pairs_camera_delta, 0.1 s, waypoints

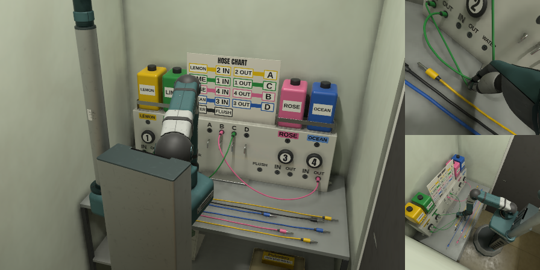R -63 247 1817, -11 84 52, 24 -49 84, 0, tips 16 56 121, 19 65 127, 5 48 69. Base. Camera 1072, 1 -89 -45

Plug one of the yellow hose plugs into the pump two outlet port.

position x=+9 y=+6 z=-6 rotation rx=-0.7 ry=+0.7 rz=+1.2 thumb thumb_x=+0 thumb_y=-23 thumb_z=+3 index index_x=-2 index_y=+0 index_z=-2 middle middle_x=+1 middle_y=-4 middle_z=+5 | base forward=+0 left=+0 turn_left=+0.0
